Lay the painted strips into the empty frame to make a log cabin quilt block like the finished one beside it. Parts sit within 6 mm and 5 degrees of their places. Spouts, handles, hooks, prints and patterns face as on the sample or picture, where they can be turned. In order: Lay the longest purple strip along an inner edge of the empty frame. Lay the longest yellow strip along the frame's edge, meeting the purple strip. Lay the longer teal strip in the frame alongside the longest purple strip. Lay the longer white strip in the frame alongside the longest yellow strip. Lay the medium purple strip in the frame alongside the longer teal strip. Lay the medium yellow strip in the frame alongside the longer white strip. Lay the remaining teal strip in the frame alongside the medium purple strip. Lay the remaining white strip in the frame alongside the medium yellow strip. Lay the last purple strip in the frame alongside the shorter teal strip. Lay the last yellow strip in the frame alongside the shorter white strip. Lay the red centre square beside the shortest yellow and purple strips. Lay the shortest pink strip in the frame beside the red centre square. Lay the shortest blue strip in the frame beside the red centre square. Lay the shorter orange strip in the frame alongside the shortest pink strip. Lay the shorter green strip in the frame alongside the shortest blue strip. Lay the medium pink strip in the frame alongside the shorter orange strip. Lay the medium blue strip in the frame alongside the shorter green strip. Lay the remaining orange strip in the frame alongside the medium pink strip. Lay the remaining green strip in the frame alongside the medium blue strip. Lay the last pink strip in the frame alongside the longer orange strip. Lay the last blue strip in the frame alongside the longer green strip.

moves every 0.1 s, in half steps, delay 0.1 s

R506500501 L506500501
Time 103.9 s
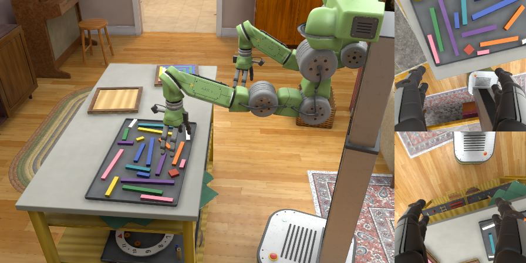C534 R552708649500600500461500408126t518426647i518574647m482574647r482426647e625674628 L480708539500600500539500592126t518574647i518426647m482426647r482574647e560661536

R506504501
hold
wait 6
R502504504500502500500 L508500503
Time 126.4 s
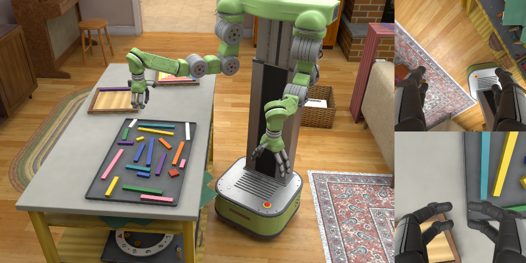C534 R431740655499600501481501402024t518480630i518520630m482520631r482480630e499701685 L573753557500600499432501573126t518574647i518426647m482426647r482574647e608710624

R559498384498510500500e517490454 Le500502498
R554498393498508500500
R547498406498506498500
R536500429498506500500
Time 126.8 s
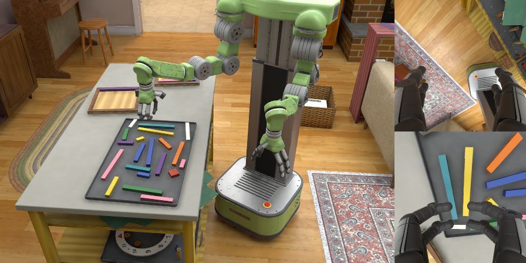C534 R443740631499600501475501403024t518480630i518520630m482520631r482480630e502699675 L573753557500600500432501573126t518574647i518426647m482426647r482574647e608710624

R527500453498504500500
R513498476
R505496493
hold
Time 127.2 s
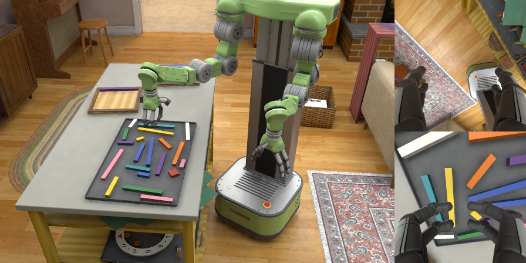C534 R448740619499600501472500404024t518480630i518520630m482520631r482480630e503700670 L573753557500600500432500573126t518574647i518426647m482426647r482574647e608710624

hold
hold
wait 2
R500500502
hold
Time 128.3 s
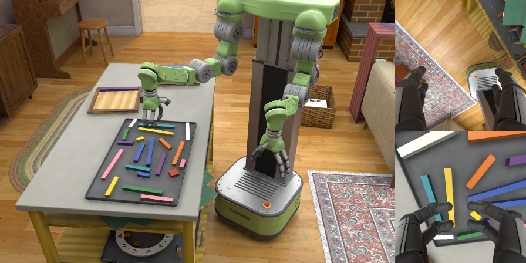C534 R449741620500600502472502404024t518480630i518520630m482520631r482480630e503700670 L573753557500600500432500573126t518574647i518426647m482426647r482574647e608710624

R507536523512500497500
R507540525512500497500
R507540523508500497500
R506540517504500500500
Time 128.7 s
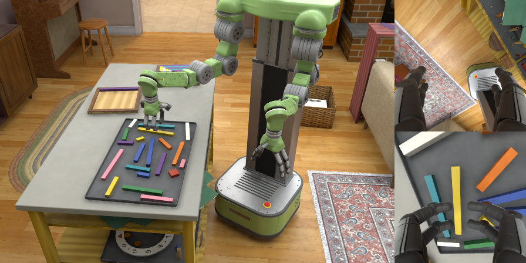C534 R450748623503600509472509405024t518480630i518520630m482520631r482480630e503702670 L573753557500600500432500573126t518574647i518426647m482426647r482574647e608710624

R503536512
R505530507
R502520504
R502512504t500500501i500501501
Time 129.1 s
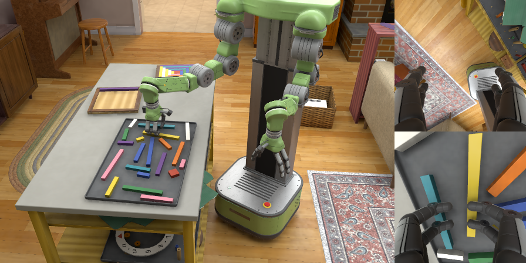C534 R450756627503599512471512405024t518480630i518520630m482520630r482480630e504707671 L573753557500600500432500573126t518574647i518426647m482426647r482574647e608710624

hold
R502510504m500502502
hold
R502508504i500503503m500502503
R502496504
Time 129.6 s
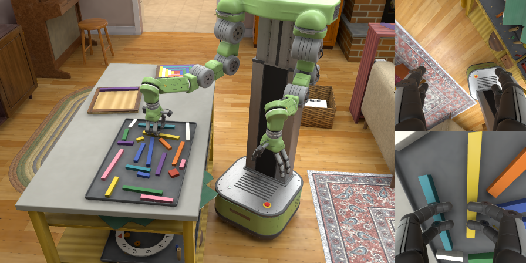C534 R450757626503599511471511405023t518480631i518519629m482519629r482480630e504708671 L573753557500600500432500573126t518574647i518426647m482426647r482574647e608710624

R502482502
R502474496i500503502m500502502
R499472490i500501500m500501500 L502498502
R500482484i500499499m500499499
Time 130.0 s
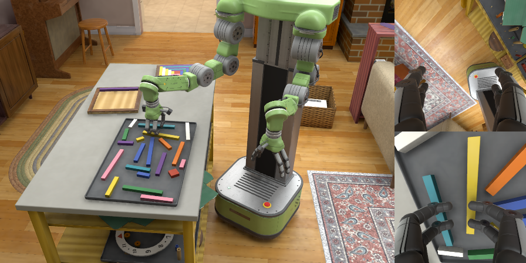C534 R450754626503599512471512405026t518480631i518522632m482521632r482480630e504706671 L573753557500600500432501573126t518574647i518426647m482426647r482574647e607710624

R500494482
R500504484500502500500
R499512490
R499518494e498504496 Le500502498
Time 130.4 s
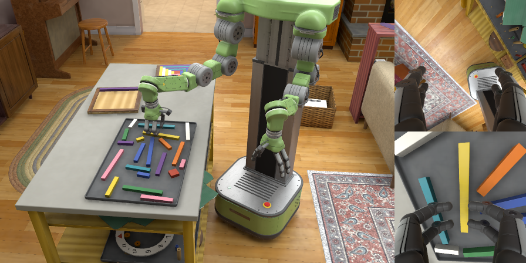C534 R450753622504599512471512405025t518480631i518521631m482520631r482480630e503704668 L573753557500600500432500573126t518574647i518426647m482426647r482574647e608710624

R502522500
R502520504
R502516504
hold
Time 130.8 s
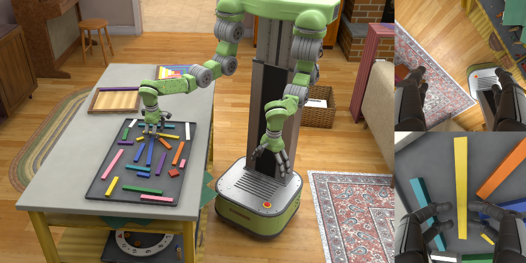C534 R450757622504599512471512405025t518480631i518521631m482520631r482480630e503706668 L573753557500600500432500573126t518574647i518426647m482426647r482574647e608710624

hold
hold
Rt500505500i500495500m500495500r500505500
hold
Ri500495500m500495500
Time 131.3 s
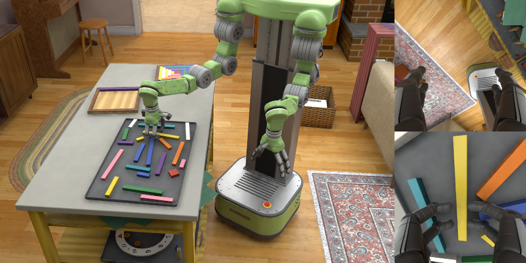C534 R450758622504599512471512405021t518482631i518519631m482518631r482482630e503707668 L573753557500600500432500573126t518574647i518426647m482426647r482574647e608710624

Rt500503500i500495500m500495500r500505500
Rt500503500i500495500m500495500r500505500
Ri500499500m500497500r500500501
Rt500500498i500497498m500497498r500503498
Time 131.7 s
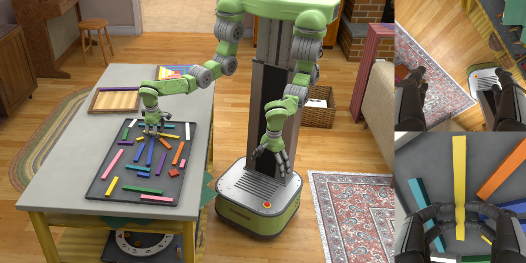C534 R450758622503599512471512405013t518486631i518515632m482514632r482485631e503707668 L573753557500600500432500573126t518574647i518426647m482426647r482574647e608710624

Rt500501497i500494496m500494496r500506496
R502492502
R502478502m500495497
R497458506500496500500t500503499m500494497r500507497
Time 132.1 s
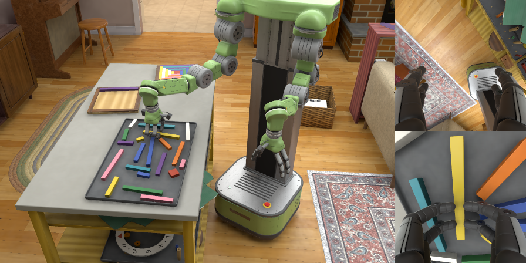C534 R450757622504599512471512405012t518485630i518513630m482513631r482485630e503706668 L573753557500600500432500573126t518574647i518426647m482426647r482574647e608710624

R489444513500492500500i500495498
R475440527498482500500t500504498i500494497m500493496r500508495
R457444547498470500500r500509495
R437452566498456500500
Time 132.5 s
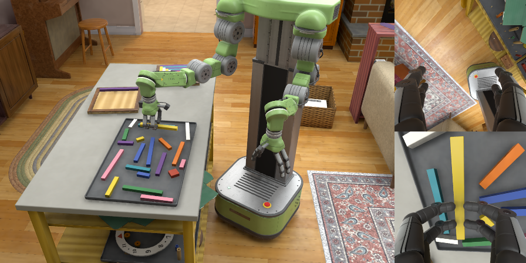C534 R446746626502599511480511403012t518485630i518513630m482513630r482485630e502700669 L573753557500600500432500573126t518574647i518426647m482426647r482574647e608710624

R421464582496444500500m500492496
R414478591496438500500
R412490593496436500500
R416496591498434500500
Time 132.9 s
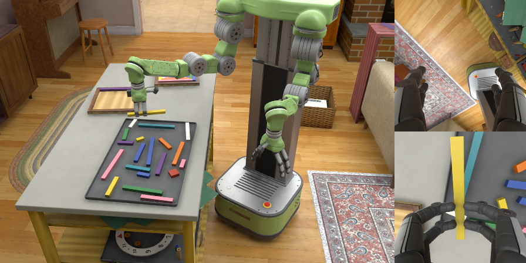C534 R430740643498600508519508402012t518485630i518513630m482513630r482485630e496694676 L573753557500600500432500573126t518574647i518426647m482426647r482574647e608710624

R418500590498434498500e456496533
R420498590496434498500e452500534 Le500498500
R424498590496434498500e450498534
R426496589498434500500e450488536
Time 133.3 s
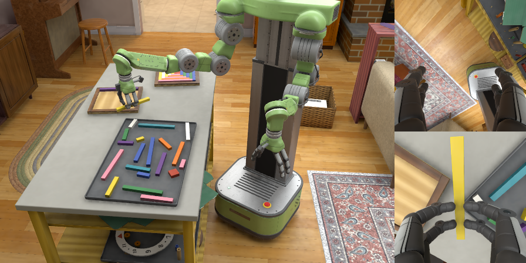C534 R412740661497600504562505422012t518485630i518513630m482513630r482485630e487692683 L573753557500600500432500573126t518574647i518426647m482426647r482574647e608710624

R428498591498434498500e444490537 Le498500498
R428496593498434498500
R431498595498436498500
R434496590498438498500
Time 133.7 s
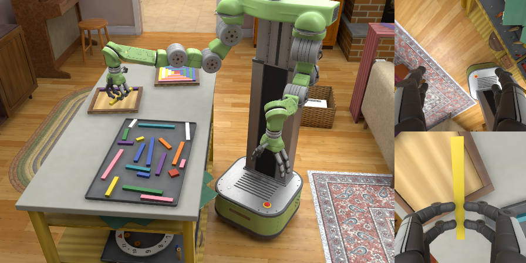C534 R397740680498600501591502459012t518485630i518513630m482513630r482485630e475689691 L573753557500600500432500573126t518574647i518426647m482426647r482574647e608710624

R441496583500442500500
R454496570500452500500
R468498552500466500500
R481496530500480502500
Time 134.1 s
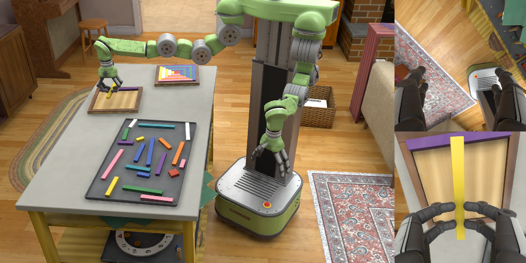C534 R385740697501600500600499495012t518485630i518513630m482513630r482485630e463679700 L573753558500600499432501573126t518574647i518426647m482426647r482574647e608710624

R493496511500490502500
hold
hold
hold
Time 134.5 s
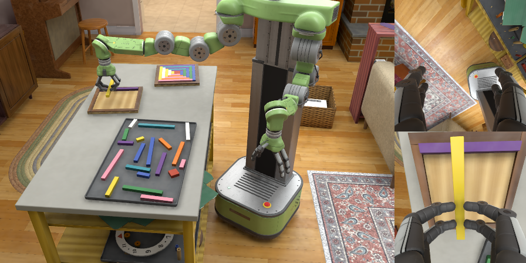C534 R383740699500600500600500502012t518485630i518513630m482513630r482485630e461676702 L573753557500600500432501573126t518574647i518426647m482426647r482574647e608710624

hold
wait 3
R490504497501500508500t500503499r500510494e500522498 Le498498498
R471512497500500516500
R457520497499500524500
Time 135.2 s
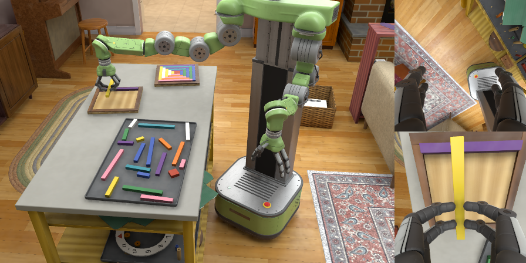C534 R382740699498600500600502502012t518485630i518513630m482513630r482485630e461678701 L573753557500600499432501573126t518574647i518426647m482426647r482574647e608710624

R447520498500500530500
R449526496500500530500
R453528495499500526500
R468528498498500520500
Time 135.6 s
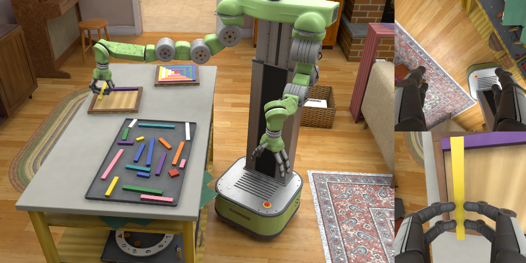C534 R371745699480598500598520502012t518485630i518513630m482513630r482485630e461687701 L573753557500600499432501573126t518574647i518426647m482426647r482574647e608710624

R482528498499500512500
R494526501
R500522500500500504500
R502516502
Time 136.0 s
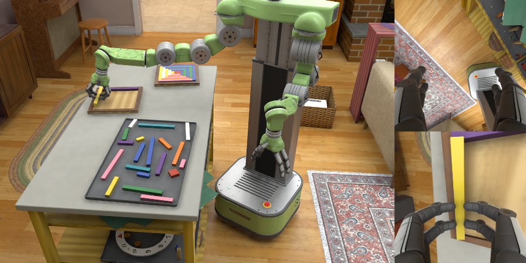C534 R366751698472596499596528502012t518485630i518513630m482513630r482485630e461691701 L573753557500600500432501573126t518574647i518426647m482426647r482574647e608710624

R500512502
R497504506
R497500508
hold
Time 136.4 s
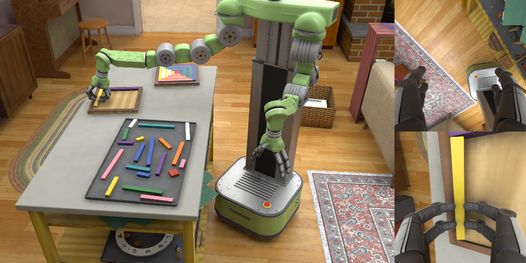C534 R365755699471596499596529502012t518485630i518513630m482513630r482485630e461692701 L573753557500600500432501573126t518574647i518426647m482426647r482574647e608710624

Ri500494498
hold
hold
R500500502t500501500i500497499m500496498r500505497
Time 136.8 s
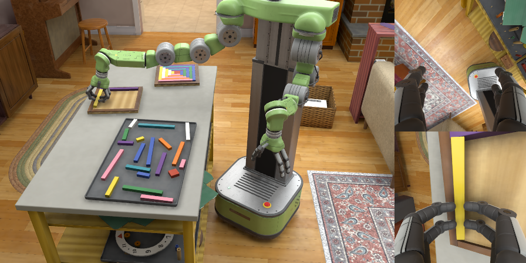C534 R365755699471596499596529502012t518485630i518514630m482513631r482485630e461691701 L573753557500600500432501573126t518574647i518426647m482426647r482574647e608710624

Rt500499500i500500499m500499500r500500501
Ri500501500m500501500r500499500
R502496502t500498500i500502500m500502500r500498500
R504484502t500497500i500503500m500503500r500497500
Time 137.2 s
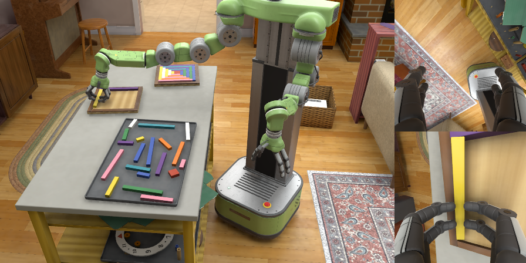C534 R364755699470596500595530502013t518485630i518514630m482514631r482485631e460691702 L573753557500600500432501573126t518574647i518426647m482426647r482574647e608710624

R506470499500498500500t500497500i500504500m500504500r500496500
R513456490500494498500t500496500i500505500m500505500r500496500
R526450479500490498500
R547450456500480496500
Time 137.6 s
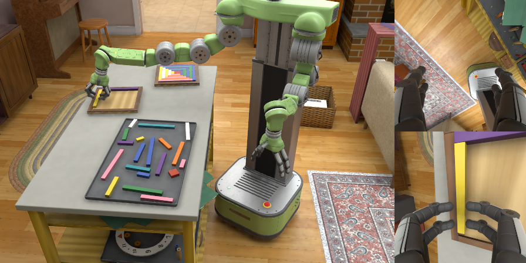C534 R365750699471596499596529504020t518481630i518518630m482517631r482481631e461690701 L573753557500600500432501573126t518574647i518426647m482426647r482574647e608710624

R571456437501468492500
R597464416503456490500
R615476404503448490500
R625488403505444487500
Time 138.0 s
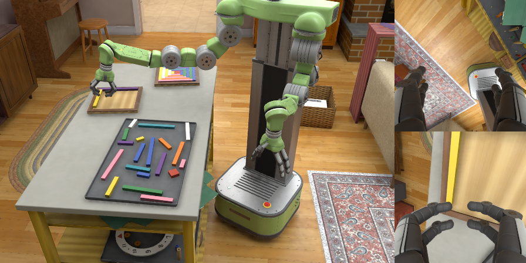C534 R378741686475597494594525524024t518479630i518520630m482520631r482480631e470695697 L573753557500600499432501573126t518574647i518426647m482426647r482574647e608710624

R628494406507442487500
R626498411507442487500
R625500415507444487500
R622500421509444487500
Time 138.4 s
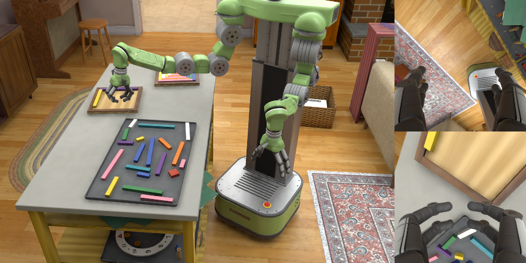C534 R404739667485598490578518560025t518479630i518520630m482520631r482480631e485701690 L573753557500600500432501573126t518574647i518426647m482426647r482574647e608710624

R620500425509442489500
R617500430509442491500
R613502434511444491500e558496479
R602500442511448493500e544506479 Le500498498
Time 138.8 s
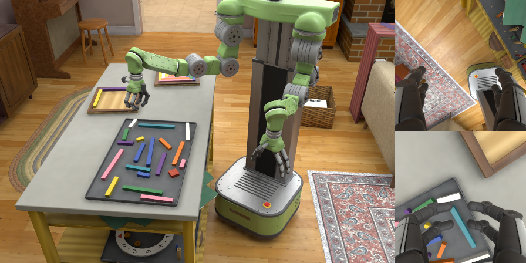C534 R429739651495600493549509587025t518479630i518520630m482520631r482480631e499701686 L573753557500600500432501573126t518574647i518426647m482426647r482574647e608710624

R587500449509452495500e536506482
R564502462507464495500e526504485
R543500475506476497500e515504488 Le500498498
R523500489502486498500
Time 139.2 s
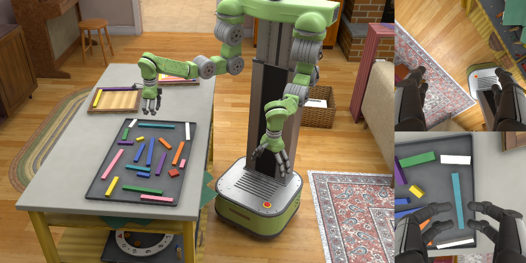C534 R446739641499600499519501598025t518479630i518520630m482520631r482480631e508702682 L573753557500600500432500573126t518574647i518426647m482426647r482574647e608709624

R510500497
hold
hold
hold
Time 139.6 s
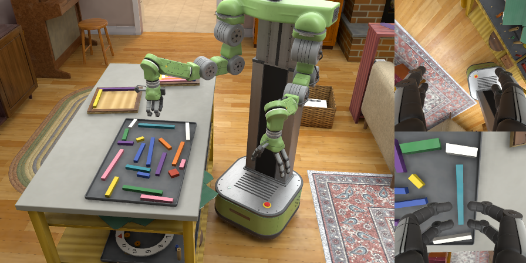C534 R449740639500600500512500599025t518479630i518520630m482520631r482480631e509702682 L573753557500600500432501573126t518574647i518426647m482426647r482574647e608709624

hold
hold
R500500502
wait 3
R500520502
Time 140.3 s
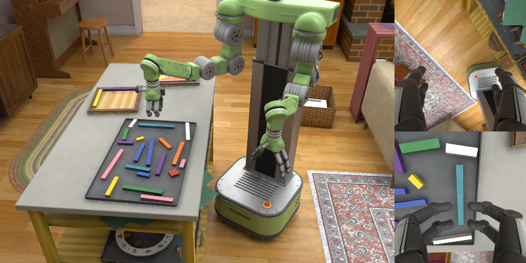C534 R449740639500600500513500599025t518479630i518520630m482520631r482480631e509702682 L573753557500600500432500573126t518574647i518426647m482426647r482574647e608709624

R496544504
R496560504
R496558502
R498550502
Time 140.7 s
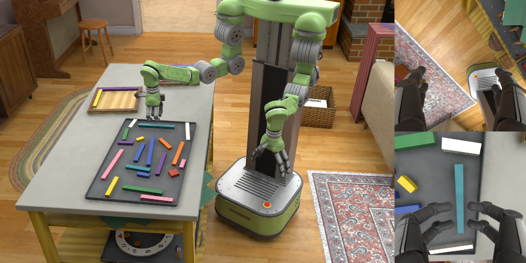C534 R448749639500600500512500599025t518479630i518520630m482520631r482480631e509708682 L573753557500600500432500573126t518574647i518426647m482426647r482574647e608709624

R498540502
R500528502
R502520502
hold
